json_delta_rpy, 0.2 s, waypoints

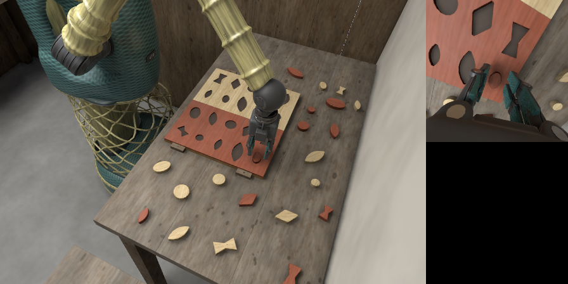R 753 -204 56, 0 0 -100, 98 18 0, 39. Base. Camera 906 -813 852, -29 55 -78, 88 47 0

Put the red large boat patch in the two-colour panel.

{"arm": {"position": {"x": -1.7, "y": 39.6, "z": 7.5}, "rotation": {"roll": 0.0, "pitch": 0.0, "yaw": 5.0}, "grip": 0.48}, "base": {"forward": 0.2, "left": 0.0, "turn_left": 0.0}}
